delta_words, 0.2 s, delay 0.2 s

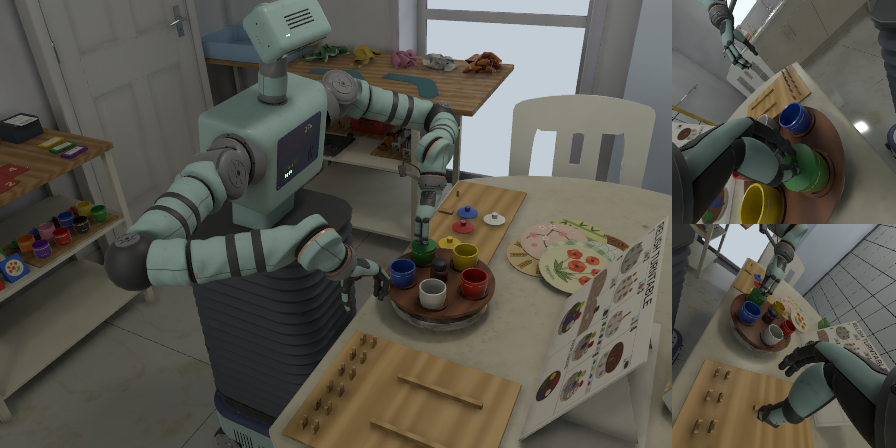R 4 696 836, 0 100 0, 86 0 51, 52, tips 13 7 105, 20 72 105, 5 72 105. L 153 765 1133, 1 100 0, 25 0 97, 8, tips 14 -30 104, 21 -49 105, 5 -51 105. Base. Camera 1637, -4 53 85, 100 7 0

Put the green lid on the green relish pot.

R right 0 close 1t500500500i500500500m500500500 L down 1 near 1 cw 1 open 2t500501500i500499500m500499500
